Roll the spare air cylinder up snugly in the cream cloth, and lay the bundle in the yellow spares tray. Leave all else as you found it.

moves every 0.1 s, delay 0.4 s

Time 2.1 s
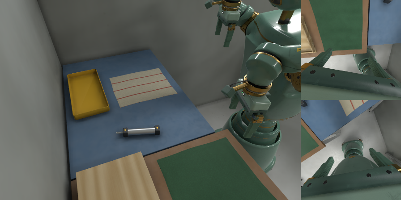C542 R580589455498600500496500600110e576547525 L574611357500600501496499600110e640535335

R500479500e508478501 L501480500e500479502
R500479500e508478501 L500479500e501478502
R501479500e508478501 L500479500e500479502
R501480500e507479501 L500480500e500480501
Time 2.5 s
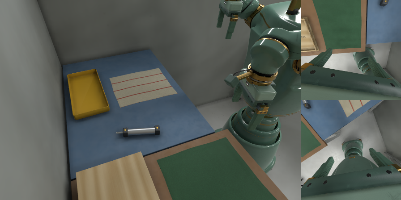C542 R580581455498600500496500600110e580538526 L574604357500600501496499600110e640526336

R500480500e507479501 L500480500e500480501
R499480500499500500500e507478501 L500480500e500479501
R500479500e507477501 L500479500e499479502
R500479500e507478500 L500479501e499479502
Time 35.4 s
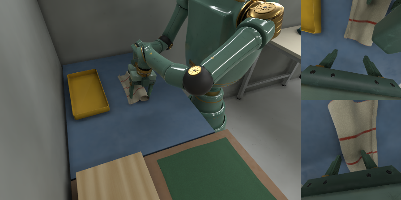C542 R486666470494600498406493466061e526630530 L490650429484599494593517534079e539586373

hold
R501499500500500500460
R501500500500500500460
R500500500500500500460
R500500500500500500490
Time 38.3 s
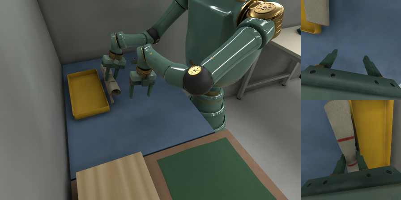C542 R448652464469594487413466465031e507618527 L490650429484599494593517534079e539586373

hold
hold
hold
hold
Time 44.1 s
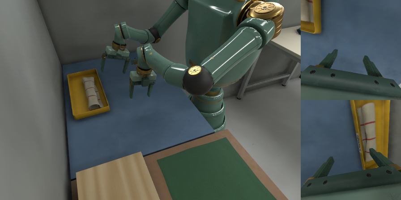C542 R452643471469594487413466464110e508619532 L490650429484599494593517534079e539586373

hold
hold
hold
hold
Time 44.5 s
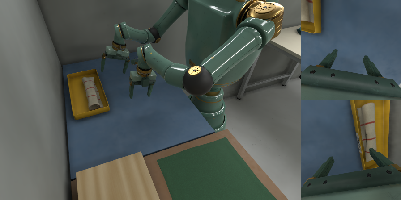C542 R452643471469594487413466464110e508619532 L490650429484599494593517534079e539586373

hold
hold
hold
hold
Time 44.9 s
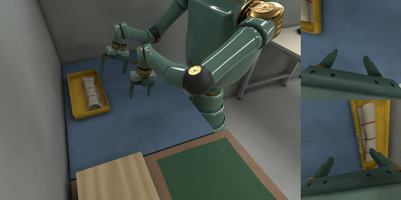C542 R452643471469594487413466464110e508619532 L490650429484599494593517534079e539586373

done
